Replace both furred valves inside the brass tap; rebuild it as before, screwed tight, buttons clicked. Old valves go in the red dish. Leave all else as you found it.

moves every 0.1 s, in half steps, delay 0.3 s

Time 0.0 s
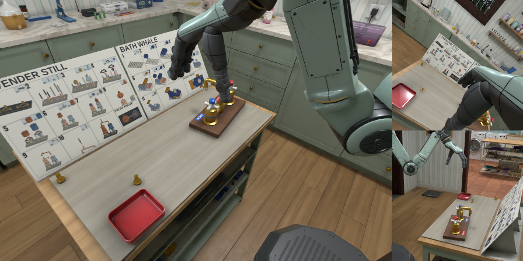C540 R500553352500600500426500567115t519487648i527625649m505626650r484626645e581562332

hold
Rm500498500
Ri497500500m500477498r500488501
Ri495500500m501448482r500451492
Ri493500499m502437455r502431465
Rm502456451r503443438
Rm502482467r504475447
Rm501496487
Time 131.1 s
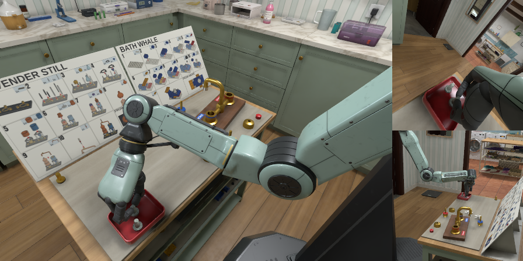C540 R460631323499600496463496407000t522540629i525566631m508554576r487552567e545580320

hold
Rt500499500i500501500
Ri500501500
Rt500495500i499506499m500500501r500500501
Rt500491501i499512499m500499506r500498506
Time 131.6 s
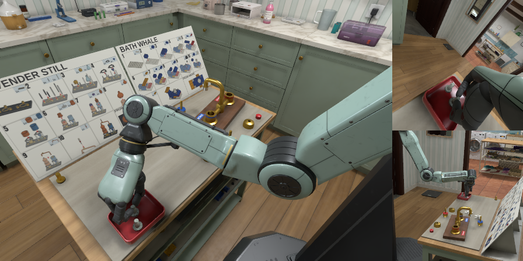C540 R460631324499600496463496407003t522538629i525567631m508554576r487552567e545580320

R500494500t500490502i499513500m500500507
R500482500t500491501i499511500m500500507r500499506
R498466501500502500500t500495499i499507500m500500507r500499506
R492452502500506500500t500498498i499504500m500499506r500499506
R474450511500518500500t500501499r500499504
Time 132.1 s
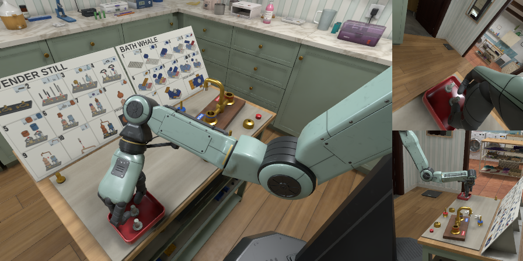C540 R460631323499600496463496407017t522530630i524579630m508553581r487550572e545580320

R444460524500532500500
R417474536500546500500
R398488543500562500500
R392496545500572500500
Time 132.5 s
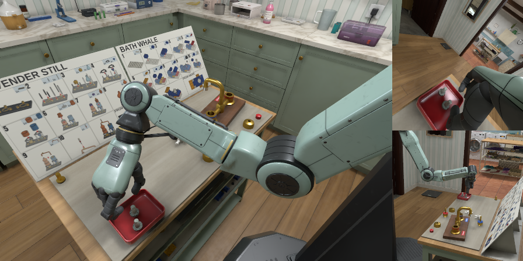C540 R457622325498600497457496410025t522525629i522586630m508552589r487549579e543580320

R395498542501574502500
R397500541503574503500
R396500544503574503500
R394500544503570503500
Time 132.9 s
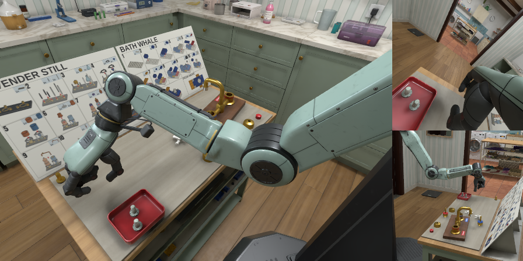C540 R436618334499600497422497437024t522526629i522586630m508552589r487549579e535575323

R399502541503560503500
R416504532503544503500
R438506524503528503500
R463506515503516503500
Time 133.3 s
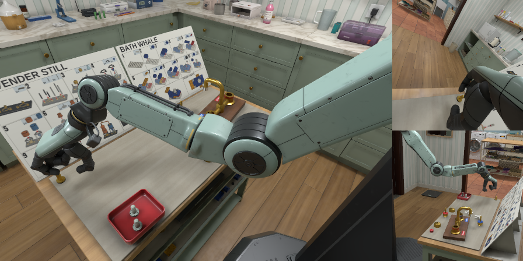C540 R414618343498600499401498487024t522526629i522586630m508552589r487549579e525568323

R485504506
hold
hold
hold
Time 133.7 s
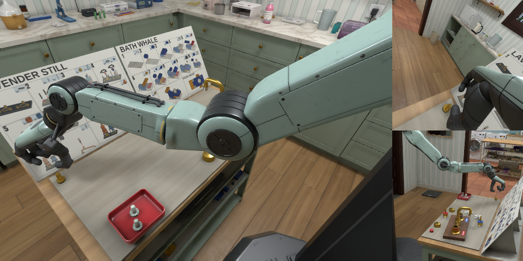C540 R399619349497600500401497511024t522526629i522586630m508552589r487549579e513558324

R503522503t500503500i500497500
R506542507t500505500i501495500
R507550504
R504546501t500503500i501495500
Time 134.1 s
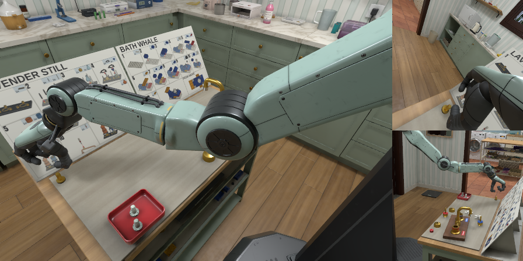C540 R399619349496600501401496512024t522526629i522586630m508552589r487549579e513558324

R502536499i500495500
R500524500t500502500i500495500
R500512500t500503500i501495500
Rt500503500i501495500
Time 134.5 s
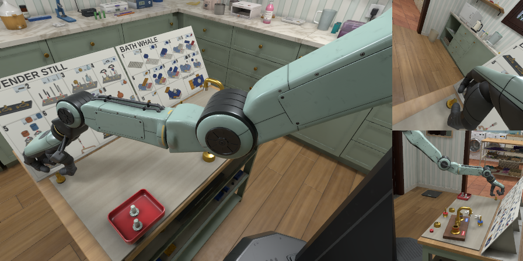C540 R400629350496600500401496512016t523531629i523580630m508552589r487549579e513558325

Rt500504499i501495500
Ri500495500
Rt499503500i500495500
Rt499503500i500495500
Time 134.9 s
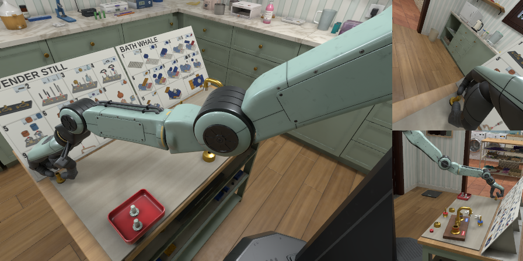C540 R400633350496600501401496512010t523534629i524574630m508552589r487549579e512557325

Rt500503500i501495500
Rt500499500i500499500
Rt501502499i501498499m500500499
Rt501505498i501496497m500500496r500500497
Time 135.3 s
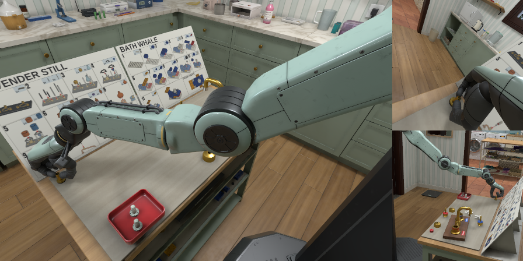C540 R400633350496600501401496512003t522538629i524568631m508552589r487549579e512557325

Rt501508497i501494496
R501496502m500500496r500500496
R501480502t501507497i501493497m500500496r500500497
R503460503m500500496r500500497
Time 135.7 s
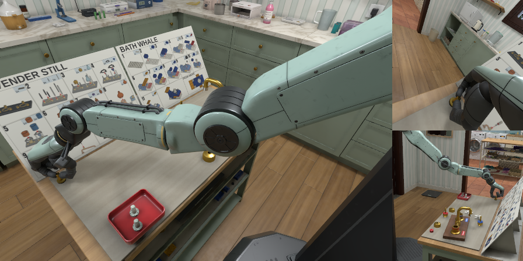C540 R400633350496600501401496512001t522539628i525566631m508552588r487549578e512557325

R518446514m500500496r500500497
R534440526m500500496r500501497
R556444542m500500496r500501497
R578452561
